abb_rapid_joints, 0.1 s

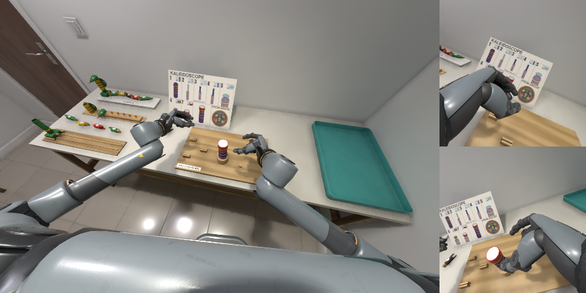R joints 1 41 -46 133 -12 -60 119, 485 -51 229, 36 70 -62, 85 -52 -10, 41, tips 17 7 124, 27 85 125, 6 44 75, -13 40 67. L joints 7 59 -33 115 12 -27 112, 595 185 229, 35 -74 -57, -90 -43 0, 16, tips 17 -31 124, 25 -64 125, 6 -63 124, -13 -40 66. Torso joints 741. Base. Head 5 54. Camera 123 7 706, 58 5 -81, 9 -100 0
T_ROB_R: MoveAbsJ [1.4,40.6,-45.9,132.6,-11.8,-59.6,119.2], vmax, fine, tool0;
T_ROB_R: g_MoveTo 40.7;
T_ROB_R: Set_thumb [16.9,7.3,123.8];
T_ROB_R: Set_index [27.0,85.1,125.1];
T_ROB_R: Set_middle [5.6,43.8,74.8];
T_ROB_R: Set_ring [-13.1,40.3,66.8];
T_ROB_L: MoveAbsJ [7.0,59.1,-33.3,115.4,12.3,-27.0,112.0], vmax, fine, tool0;
T_ROB_L: g_MoveTo 16.1;
T_ROB_L: Set_thumb [16.5,-30.6,123.6];
T_ROB_L: Set_index [25.0,-63.5,125.0];
T_ROB_L: Set_middle [5.6,-62.8,124.5];
T_ROB_L: Set_ring [-13.1,-40.2,66.3];
Set_torso [741.1];
Set_base [0.0,0.0,0.0];
Set_head [5.2,54.0];

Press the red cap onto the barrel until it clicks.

Stop;
